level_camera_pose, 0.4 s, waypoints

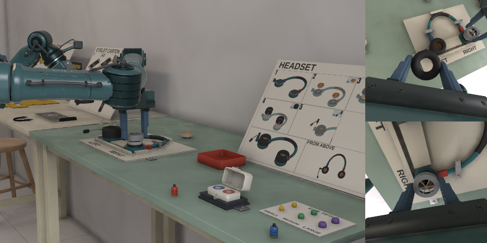R -134 292 1400, 1 100 0, 84 -1 54, 51. L -305 206 1559, 61 79 1, 2 0 -100, 58. Camera 349, 0 18 98, 100 -1 0
R467573600501600500584499554051 L424551640561579501502500400058

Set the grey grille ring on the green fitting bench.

R468570599501600500586499551046 L424551640561579501502500400049
